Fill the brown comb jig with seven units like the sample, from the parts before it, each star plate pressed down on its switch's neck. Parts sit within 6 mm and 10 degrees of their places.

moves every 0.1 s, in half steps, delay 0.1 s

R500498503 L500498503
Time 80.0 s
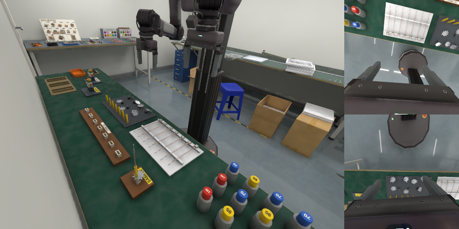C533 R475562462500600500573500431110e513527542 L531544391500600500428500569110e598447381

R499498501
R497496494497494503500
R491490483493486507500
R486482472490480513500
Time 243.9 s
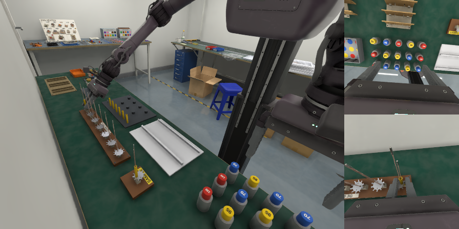C533 R406601413447572455435499576019e491502478 L555558295500600500435500576110e622461277

R518480515
R534464528
R547452538
R560456548
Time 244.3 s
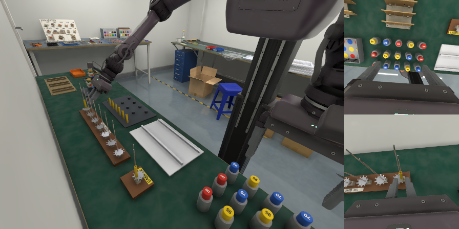C533 R411595418447572456435499576019e492497484 L555558295500600500435500576110e622461277

R567470552
R567490555
R561504549501500501500
R545510536
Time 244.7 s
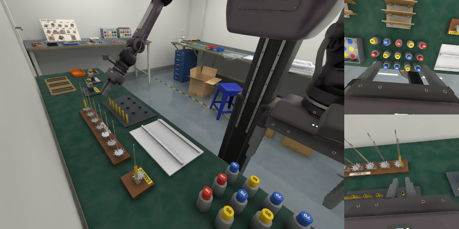C533 R425590430447572456435499576019e493480492 L556558295500600500435500576110e622461277

R528508522
R514504511
hold
hold
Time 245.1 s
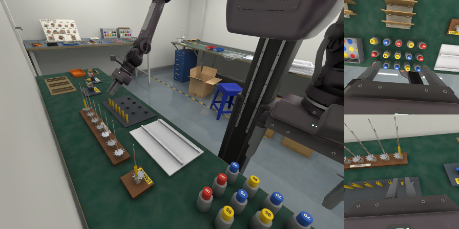C533 R430592434446572456435499576019e494476493 L555558295500600500435500576110e622461277

R500514497
R494532494
R491546492497500500500
R491554492
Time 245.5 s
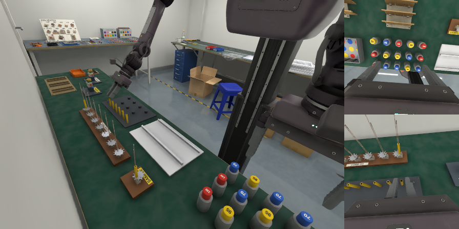C533 R428597433447572456435499576019e494481493 L555558295500600500435500576110e622461277

R497548494
R501532499
R504514501
hold
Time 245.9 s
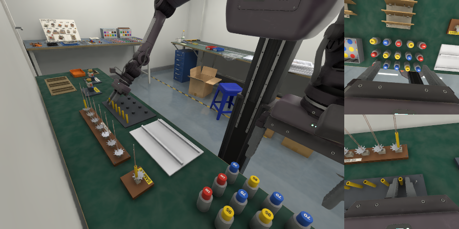C533 R427607432447572455435500576019e496492490 L555558295500600500435500576110e622461277

hold
R503498500500500500489
hold
hold
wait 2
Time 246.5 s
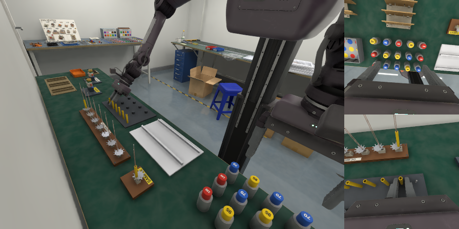C533 R428607432447572455435500576009e497493490 L555558295500600500435500576110e622461277

hold
R501490501
R501476501
R501452499
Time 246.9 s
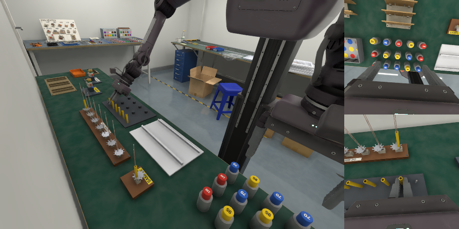C533 R428606432447572455435500576008e496492490 L555558295500600500435500576110e622461277

R501424496
R498408482
R496408462
R493414448
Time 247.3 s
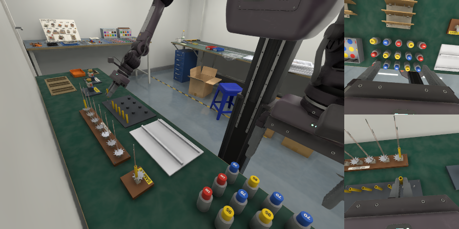C533 R427591430446572455436499576008e494478493 L555558295500600500435500576110e622461277

R490418439
R490422436
R488426435
R491440443
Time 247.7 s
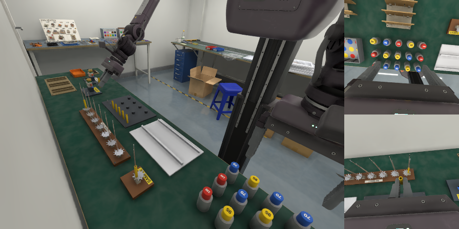C533 R425573417447572455435500576008e492468492 L555558295500600500435500576110e622461277

R494460460
R497478477
hold
hold
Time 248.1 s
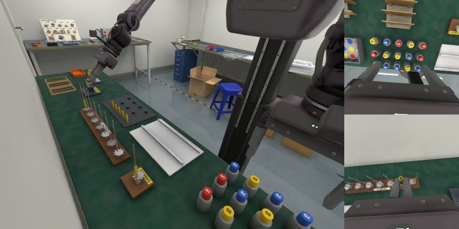C533 R423564408447572455435500576008e492468492 L555558295500600500435500576110e622461277

R503498500
hold
R494498492
R479498479
R470500473
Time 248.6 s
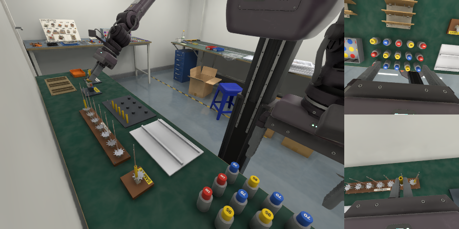C533 R422564407447572455435500576008e492470492 L555558295500600500435500576110e622461277

R473502476
R483504483
R493510493500500500500
R503518500
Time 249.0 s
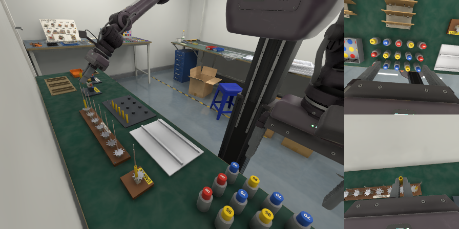C533 R416565402447572455435500576008e491479490 L555558295500600500435500576110e622461277

R504520501
R503520503
R500520506
R500522503
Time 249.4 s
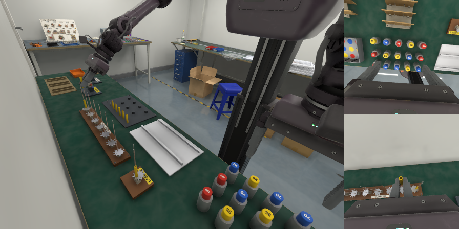C533 R416569402447572455435500576008e491483489 L555558295500600500435500576110e622461277

R501526501
R503534500
R503546500
R504558499e500542480
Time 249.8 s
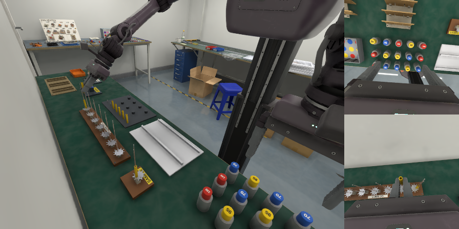C533 R415576402447572455435500576008e491488487 L555558295500600500435500576110e622461277

R504568499
R503566500
R504560501
R503546500
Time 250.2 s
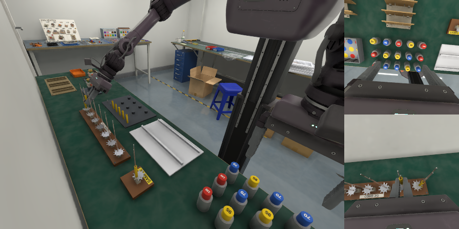C533 R415589402447572455435500576008e492498483 L555558295500600500435500576110e622461277

R503532500
R503524500
R503520503
R503518503
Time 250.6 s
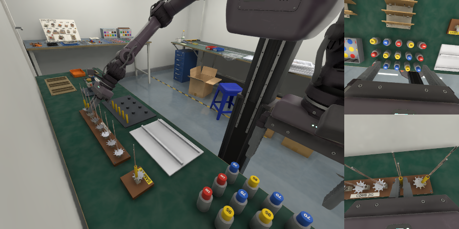C533 R415599402447572455435500576008e493504479 L555558295500600500435500576110e622461277

R506520506
R509528508
R510534510
R510538510
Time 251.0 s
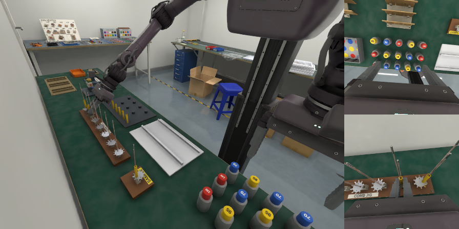C533 R415601402445570454435500576008e494505478 L556558295500600500435500576110e622461277

hold
hold
hold
R509526508
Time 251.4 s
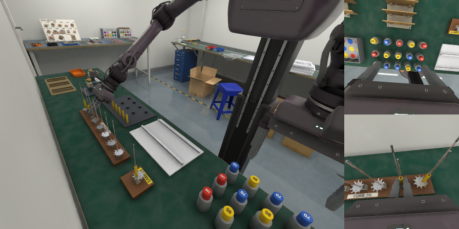C533 R415601402445569454436500576008e494506478 L556558295500600500435500576110e621461277

R507516507
R506508503
R504498501503500494511
hold
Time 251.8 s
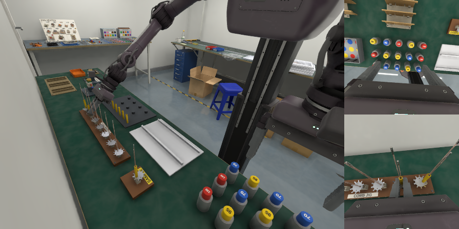C533 R415601402446571455435500576008e493505479 L555558295500600500435500576110e621462277

R504498501
hold
hold
hold
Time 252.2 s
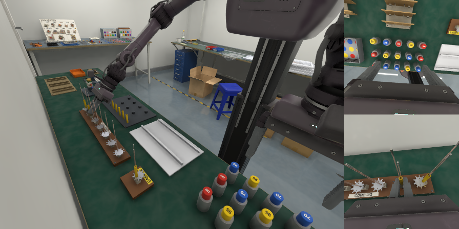C533 R416601402447572455435500576016e493505479 L555558295500600500435500576110e622461277

R503496503
R510490507
R517480514
R531464528
